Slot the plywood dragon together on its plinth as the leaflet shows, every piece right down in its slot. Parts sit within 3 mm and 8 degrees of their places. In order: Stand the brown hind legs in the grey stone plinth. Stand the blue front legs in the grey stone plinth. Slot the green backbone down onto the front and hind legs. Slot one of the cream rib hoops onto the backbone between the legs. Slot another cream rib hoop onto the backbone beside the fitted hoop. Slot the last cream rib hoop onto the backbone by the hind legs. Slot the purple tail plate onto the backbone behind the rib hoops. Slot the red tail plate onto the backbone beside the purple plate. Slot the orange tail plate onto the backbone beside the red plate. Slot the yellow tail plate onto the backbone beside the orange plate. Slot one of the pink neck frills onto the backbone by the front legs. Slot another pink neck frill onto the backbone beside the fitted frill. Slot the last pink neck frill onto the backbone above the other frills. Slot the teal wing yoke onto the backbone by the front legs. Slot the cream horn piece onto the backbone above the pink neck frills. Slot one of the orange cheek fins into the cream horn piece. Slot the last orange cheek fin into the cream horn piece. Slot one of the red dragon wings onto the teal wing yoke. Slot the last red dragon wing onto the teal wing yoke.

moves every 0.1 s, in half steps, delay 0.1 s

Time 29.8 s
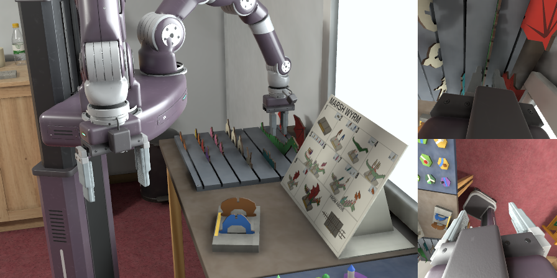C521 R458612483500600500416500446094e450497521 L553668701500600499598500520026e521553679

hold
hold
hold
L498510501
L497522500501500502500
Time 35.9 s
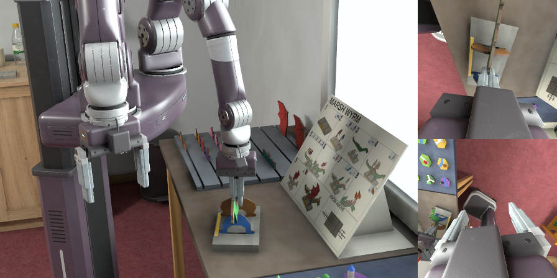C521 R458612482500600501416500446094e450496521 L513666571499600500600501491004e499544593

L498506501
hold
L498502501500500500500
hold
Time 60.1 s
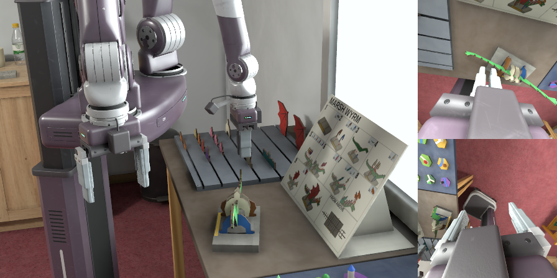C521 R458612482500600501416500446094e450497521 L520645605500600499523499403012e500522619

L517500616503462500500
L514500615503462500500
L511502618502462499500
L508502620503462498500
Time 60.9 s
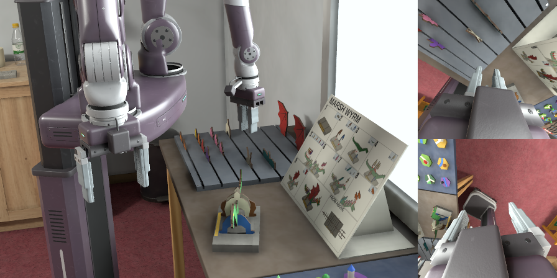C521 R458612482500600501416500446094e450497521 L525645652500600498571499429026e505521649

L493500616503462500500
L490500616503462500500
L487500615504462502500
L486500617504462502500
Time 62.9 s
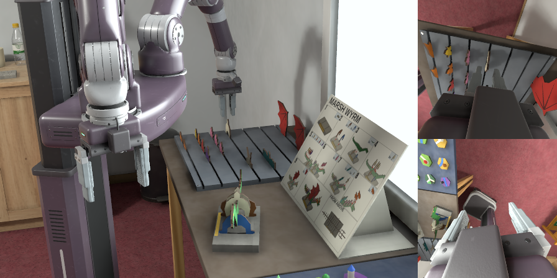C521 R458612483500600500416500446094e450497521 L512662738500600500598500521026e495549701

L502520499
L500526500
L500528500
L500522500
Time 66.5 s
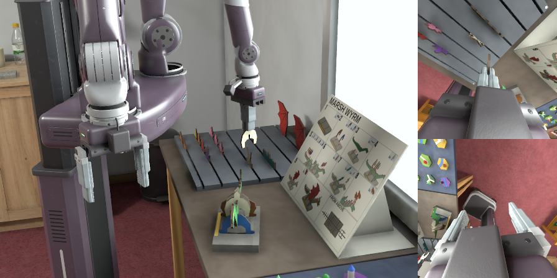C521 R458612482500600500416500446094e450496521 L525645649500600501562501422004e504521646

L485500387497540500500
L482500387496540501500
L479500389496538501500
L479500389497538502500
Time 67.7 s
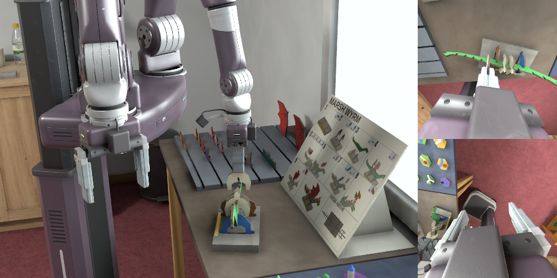C521 R458612482500600501416500446094e450496521 L515652589500600501492501400004e499529606

L498500501
hold
L498498501500502500500
hold
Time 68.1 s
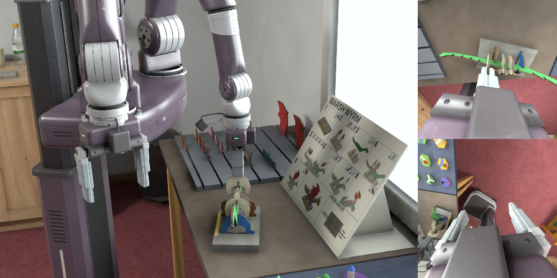C521 R458612482500600501416500446094e450496521 L515653588500600500492500400004e499530605

L500502503
L500508503
L501512502
L501512502
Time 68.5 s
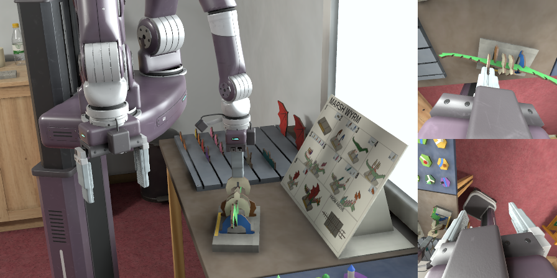C521 R458612482500600501416500446094e450496521 L514654588500600500491500400004e499530605

L501514502
L500516503
L500516503
L500516503
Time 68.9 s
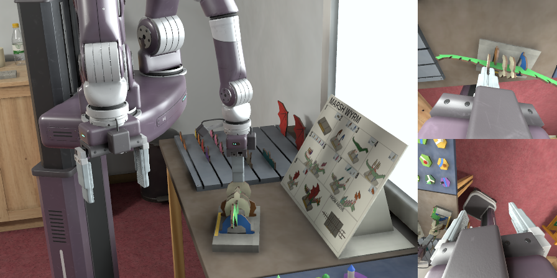C521 R458612482500600501416500446094e450496521 L515657588500600500491500400004e500533604

L501514502
L498514501
L498512501
L500510500
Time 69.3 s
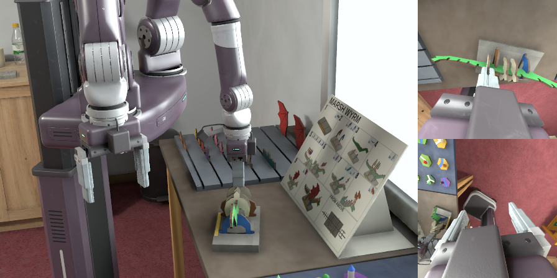C521 R458612482500600501416500446094e450496521 L515660588500600501491501400004e501536602

hold
L500502503
hold
hold
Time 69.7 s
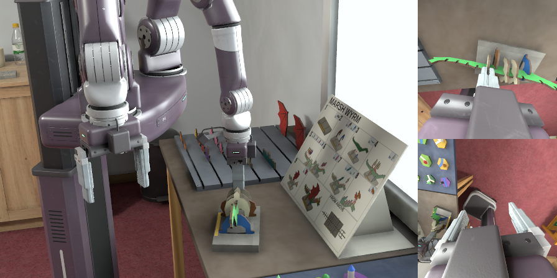C521 R458612482500600501416500446094e450496521 L515662588500600500491500400004e502537602

hold
hold
L500498503
hold
L498500504
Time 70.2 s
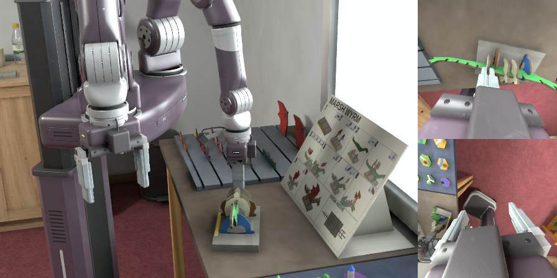C521 R458612482500600501416500446094e450496521 L515662588500600500491500400004e502537602

hold
hold
hold
hold
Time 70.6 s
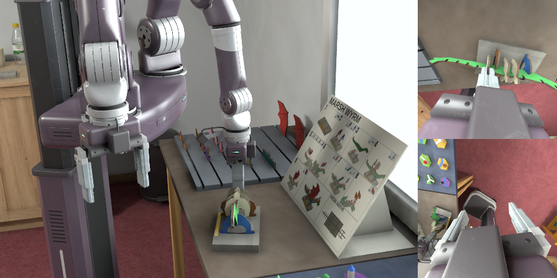C521 R458612482500600501416500446094e450496521 L515662588500600500491500400004e502537602

L501498502501500502510
L501498502501500502508
hold
L500500503
L500486503
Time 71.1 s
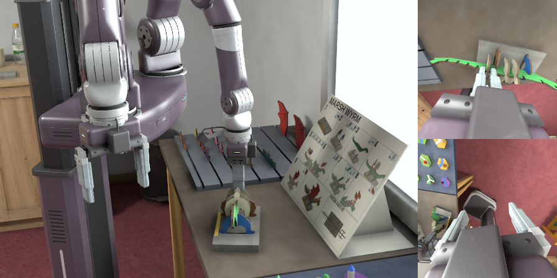C521 R458612482500600501416500446094e450496521 L515662588499600501491501400012e502537602

L498460501
L501444504499498498500
Re500498500 L504440512500496500500e479454532
L516452528500488500500
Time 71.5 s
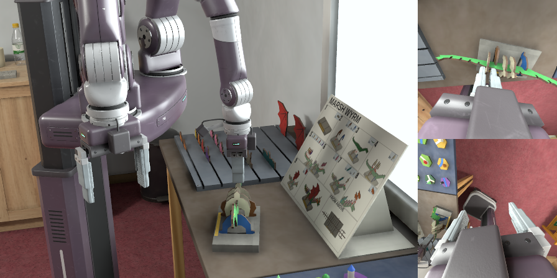C521 R458612482500600501416500446094e450496521 L515655588500600501491501400012e500532605

L529466551500476500500
L540480570500468500500
L546488580500462500500
L545494586500460500500
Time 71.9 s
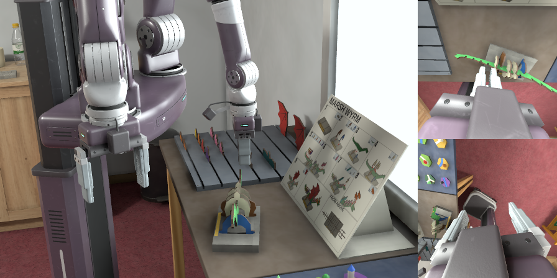C521 R458612482500600501416500446094e450496520 L520647597500600500506500400012e500525614

L540496587502460499500
L537498585502460499514
L531498584502460499500
L525500583503460500500
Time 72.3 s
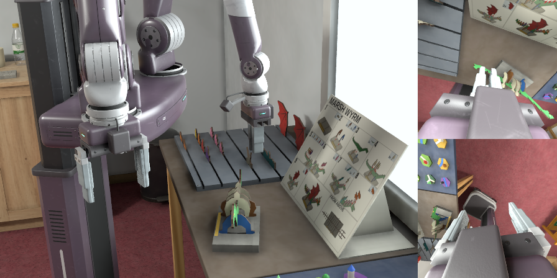C521 R458612482500600501416500446094e450496520 L529646614500600499534499406021e506524625

L520500579503460500500
L513500579502460499500
L505500578502460499500
L496500577502460499500
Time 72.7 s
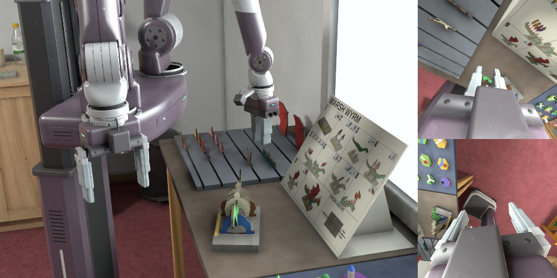C521 R458612482500600501416500446094e450496520 L533646631500600499560500420026e508524635

L490498574502460499500
L483498572502460499500
L474500570503460500500
L466500569501460502500
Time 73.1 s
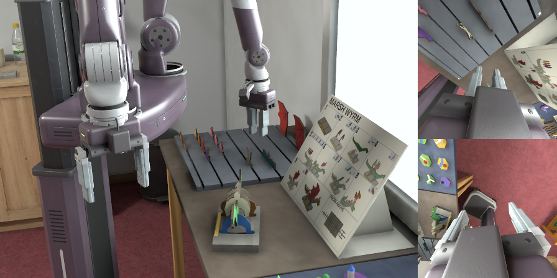C521 R458612482500600501416500446094e450496520 L531646646500600499580499440026e508523644

L458500568501460502500
L452500567502460499500
Re500498500 L444500565503460500500e467498539
L439502562501460502500e467500539
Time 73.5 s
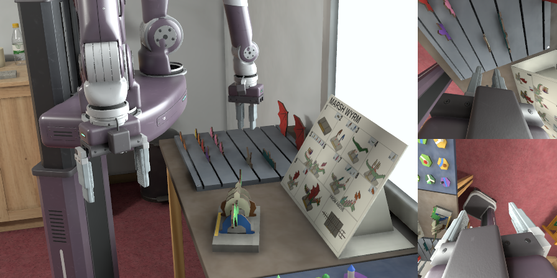C521 R458612482500600501416500446094e450496520 L523646660500600499594499466026e504522654

L433506561501460502500e467500543
L430512563501460502500e465506547
L426522561501462502500
L428538557503462500500
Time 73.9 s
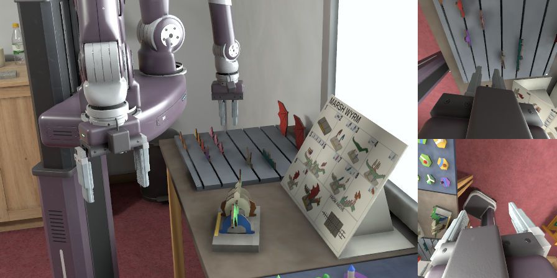C521 R458612482500600501416500446094e450496520 L510648672500600499600500494026e496522663

Re500498500 L435560550503466500500e469554552
Re500498500 L448570538500474500500e477566546
Re500498500 L469568522500484500500e481568528
Re500498500 L488548511e485550503
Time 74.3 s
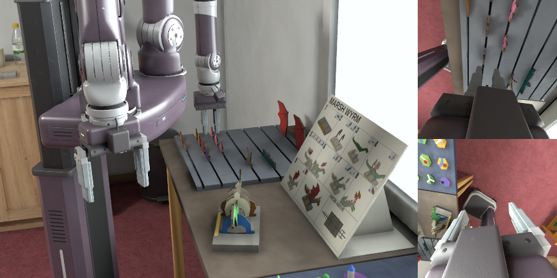C521 R458612482500600501416500446094e450496520 L496659682500600500598500518026e492532676

L496524505
hold
hold
hold
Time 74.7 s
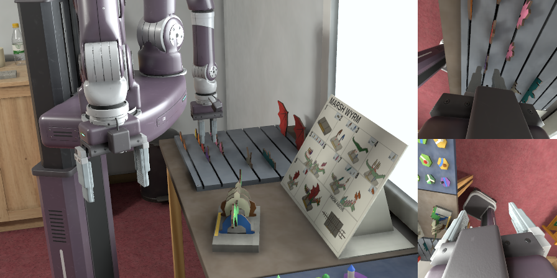C521 R458612482500600501416500446094e450496520 L495666683500600500598500520026e490539677

L498508501
L497520500e508518514
L497528500e514526522
L498528501e516526523
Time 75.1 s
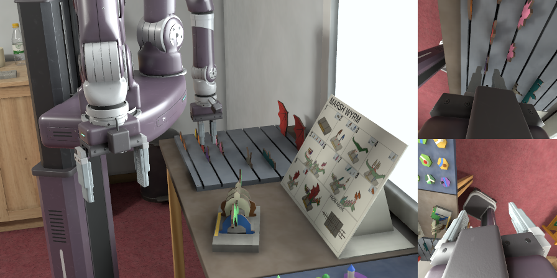C521 R458612482500600501416500446094e450496520 L494668683500600500598500520026e491541678

L500522500e514522519
L500514500e512516513
L500510500e509510509
L500506500e506508508
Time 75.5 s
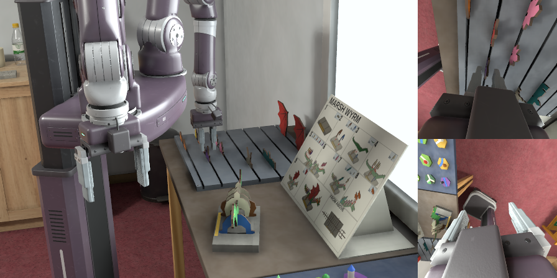C521 R458612483500600500416500446094e450496520 L494673683500600500598500520026e493546682

L500502500
hold
L500500500
L500500500500498500474
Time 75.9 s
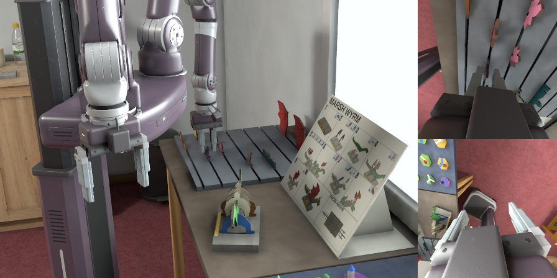C521 R458612482500600500416500446094e450496520 L494674683500600500598500520026e494547683

hold
hold
hold
L500496500
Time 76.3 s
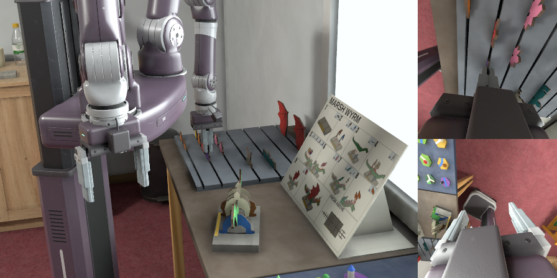C521 R458612482500600500416500446094e450496520 L494674683500600500598500521004e494547683

L500478500
L503454498500502500500
L513432491500508500500
Re500502500 L526418481498514501500e519420472
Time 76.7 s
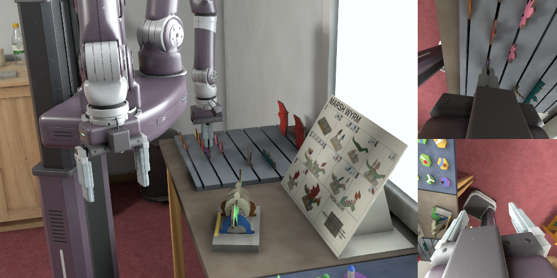C521 R458612483500600500416500446094e450496520 L495667683500600500598500520004e493542681

Re500502500 L547422466498524501500e542424470
Re500502500 L563438454498534501500e558438461
Re500502500 L570458450500538500500e564458456
Re500502500 L570474447499540498500e564474456
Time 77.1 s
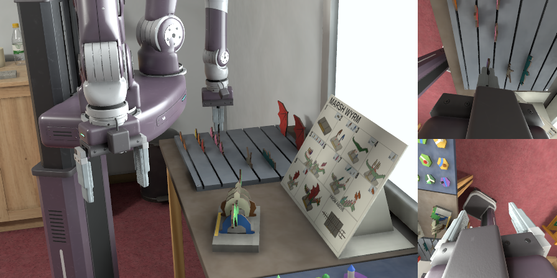C521 R458612482500600501416500446094e450496520 L505652676500600501600500501004e501526674

L567486446497540500500e550488449
L563492444497540500500
L556496445499540498500e527502441
Re498500501 L549500445500540500500e508506440
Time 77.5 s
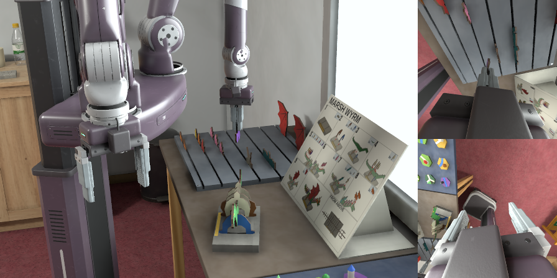C521 R458612482500600500416500446094e450496520 L519649664499600500596501472004e512523663

L544502441500540500500e508508443
L539500437499540498500e517506448
Re499498498 L530500436499540498500e514504451
L525500435500540500500e510502449
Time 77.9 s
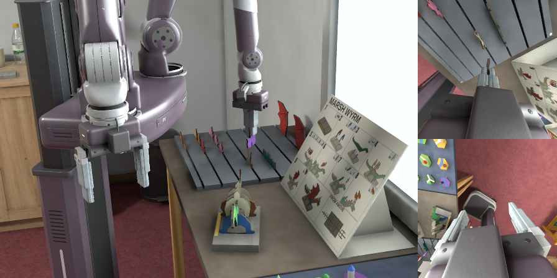C521 R458612482500600500416500446094e450497521 L528650652500600500584500446004e514524651

L518500433500542500500e506504451
L510500431497540500500
L502500432497540500500
L496500429498540501500
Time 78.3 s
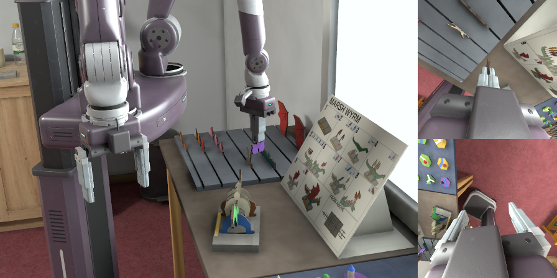C521 R458612482500600501416500446094e450497521 L531650638500600500565500424004e515524640

L489500427500540500500
L483500426499540498500
L475500424497540500500
L469500423498540501500
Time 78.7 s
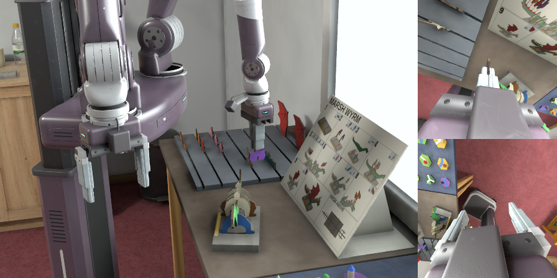C521 R458612482500600500416500446094e450497521 L529650623500600501540500408004e514524629

L464502423498540501500
L461502422498540501500
L457506423498540501500
L458508424498538501500
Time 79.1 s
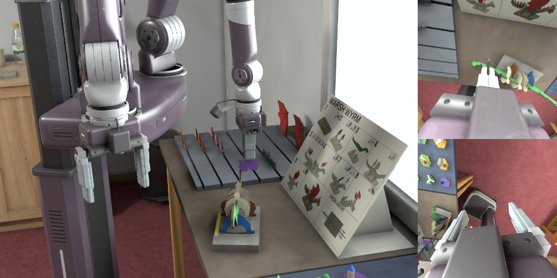C521 R458612482500600500416500446094e450497521 L522650607500600501512500401004e510524616

L464512437498532501500
L473516453498524501500
L484512477498512501500
hold
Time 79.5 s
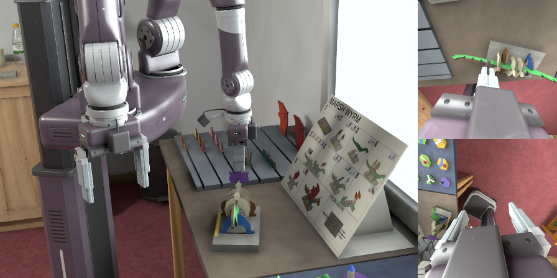C521 R458612482500600501416500446094e450497521 L515653595500600500492500400004e505527606

hold
hold
L501506502
L502512499
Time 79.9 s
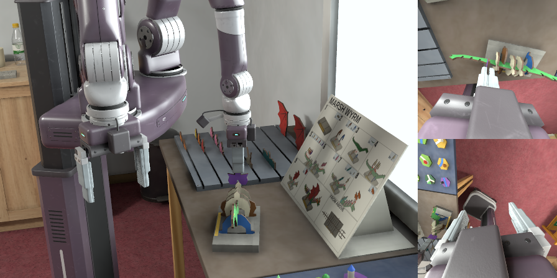C521 R458612482500600501416500446094e450497521 L515653594500600500491500400004e504528605

L503514500
L501512502
L500514503
L498516501
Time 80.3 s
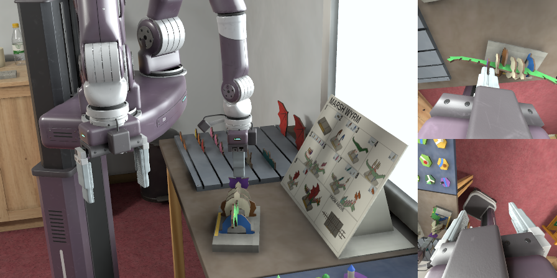C521 R458612482500600501416500446094e450497521 L515656594499600500491500400004e506530604

L498516501
L500514503
Re500498500 L500514503e500514500
L500512500e499512498
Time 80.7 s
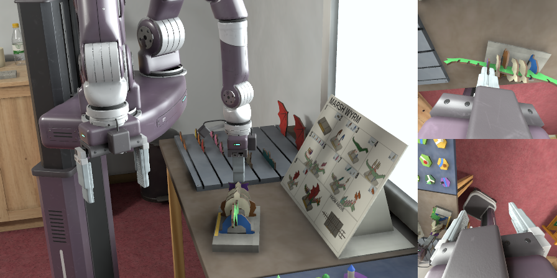C521 R458612482500600501416500446094e450497521 L515660594499600500491500400004e507533603

Re500498500 L500508500e496510501
L500506503e497506502
L500502503e498502501
Le500500500
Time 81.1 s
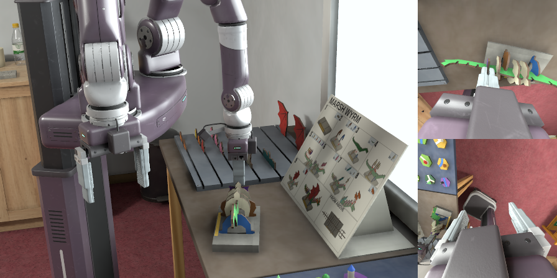C521 R458612482500600501416500446094e450496521 L515662594500600500491500400004e506536603

hold
hold
L500500503500500500510
L500500503500500500509
hold
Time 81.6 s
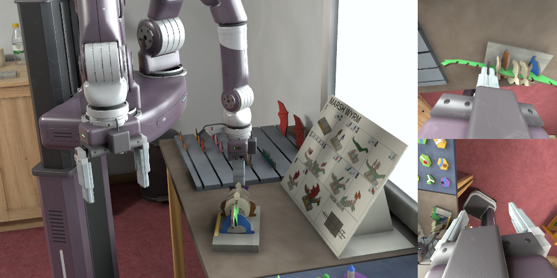C521 R458612482500600501416500446094e450497521 L515662594500600500491500400009e507536603

hold
L498484501
L498458501
L501442504500498500500
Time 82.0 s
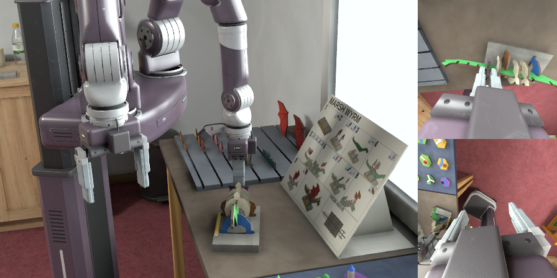C521 R458612482500600501416500446094e450497521 L515661594500600500491500400013e506535603

L504440512500496500500
L508452531500488500500
L517466557500476500500
L523480580500466500500
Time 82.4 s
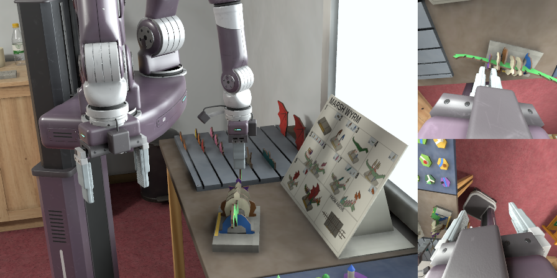C521 R458612482500600501416500446094e450497521 L516649597500600500495500400013e503525609

L526488590502462499500
Re500498500 L524494591503460500500e516494563
L522498592500460500500
L518500593502460499513
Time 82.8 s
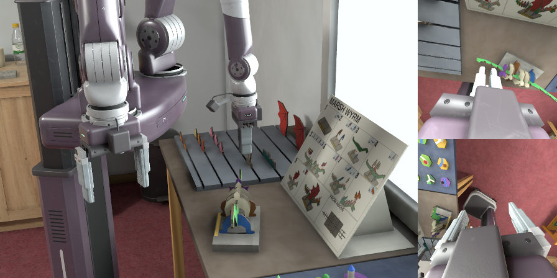C521 R458612482500600501416500446094e450496521 L521646614500600500521500402013e506521622

L514500594502460499500
L510500592503460500500
L506498590503460500500
L499500587500460500500
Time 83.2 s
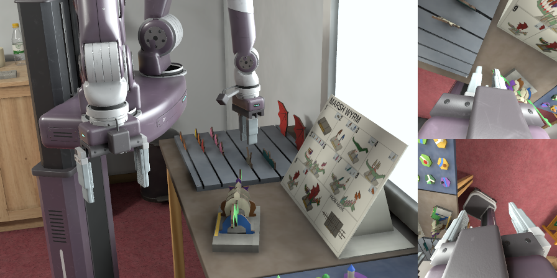C521 R458612482500600501416500446094e450496521 L524646632500600499549500413026e509521635

L496500587500460500500e493502562
Re502496499 L491498586502460499500e486502559
L482500585503460500500
L477500584503460500500
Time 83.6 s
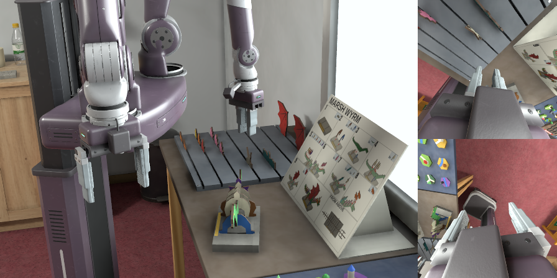C521 R458612482500600501416500446094e450497521 L523646650500600499571499430026e508521648

L473500582503460500500
L467498581502460499500
L461500580500460500500
L456500579500460500500
